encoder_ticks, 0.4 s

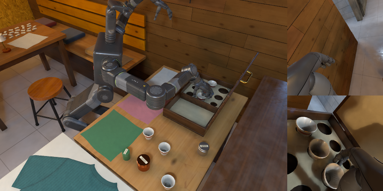R joints 99 48 -91 96 -123 71 -115, 611 -240 56, 0 0 -100, 98 -17 0, 70, tips 15 4 124, 24 89 125, 7 89 125, -10 40 66, -21 39 59. L joints 148 67 -91 108 98 -98 41, 420 320 350, 0 0 -100, -100 0 0, 96, tips 15 12 123, 21 -106 124, 4 -106 125, -13 -107 122, -28 -104 102. Torso joints 188. Base. Camera 210 -1150 899, 2 75 -67, 100 -5 -2
3170,2591,1015,3146,645,2854,739,70,15,4,124,24,89,125,7,89,125,-10,40,66,-21,39,59,3733,2814,1008,3279,3158,936,2520,96,15,12,123,21,-106,124,4,-106,125,-13,-107,122,-28,-104,102,188,0,0,2048

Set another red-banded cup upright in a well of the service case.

3188,2592,1024,3145,664,2871,726,70,15,4,124,24,90,125,7,89,125,-10,40,66,-21,39,60,3733,2814,1008,3279,3158,936,2520,96,15,12,123,21,-106,124,4,-106,125,-13,-107,122,-28,-104,102,188,0,0,2048
